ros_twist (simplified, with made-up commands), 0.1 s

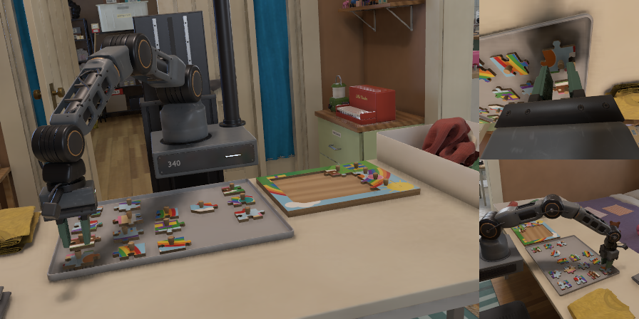R 619 -265 56, 0 0 -100, 4 -100 0, 27. Base. Camera 1554 -85 424, -95 16 -26, 19 98 -9

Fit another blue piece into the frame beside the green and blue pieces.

twist: {linear: {x: 0.005, y: -0.008, z: -0.007}, angular: {x: 0.00, y: 0.00, z: 0.00}}
gripper: {position: 0.027}
cmd_vel: {linear: {x: 0.000, y: 0.000}, angular: {z: 0.00}}
